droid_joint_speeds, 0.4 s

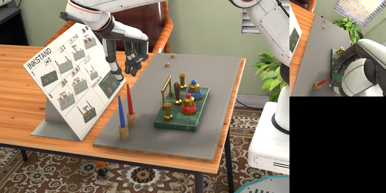R joints -33 29 66 -85 147 75, 564 204 950, 0 0 -100, -26 -97 0, 26, tips 21 43 177, 34 90 178, 9 90 178, -14 57 94, -30 55 84. Torso joints 322. Camera -6 1199 1513, 40 -77 -50, -91 -41 -8

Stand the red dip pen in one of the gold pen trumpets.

[0.00, 0.03, 0.30, 0.49, -0.59, 0.59, 0.80, 0.000, 0.000, 0.000, 0.000, 0.000, 0.000, 0.000, 0.000, 0.000, 0.000, 0.000, 0.000, 0.000, 0.000, 0.000, 0.000]
